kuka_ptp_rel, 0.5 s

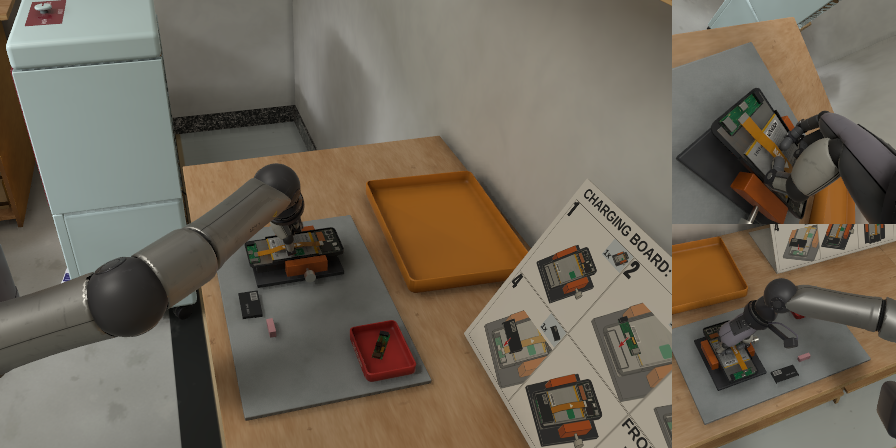R joints 117 23 68 77 -50 -52 -46, 563 41 863, 21 -7 -97, 9 99 -6, 4, tips 14 26 89, 16 49 91, 5 37 55, -8 35 49. Torso joints 568. Base. Camera 383 -870 1574, 22 78 -58, 96 -27 1

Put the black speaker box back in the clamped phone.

PTP_REL {A1 -3.81, A2 -5.32, A3 3.39, A4 -15.05, A5 9.09, A6 -14.76, A7 -2.79}
GRIP(11.0)
SET_thumb({thumb_x -0.1, thumb_y 0.8, thumb_z 0.8})
SET_index({index_x -1.0, index_y 4.3, index_z 0.4})
SET_middle({middle_x 0.0, middle_y -0.1, middle_z 6.8})
SET_ring({ring_x 0.0, ring_y -0.8, ring_z 5.3})
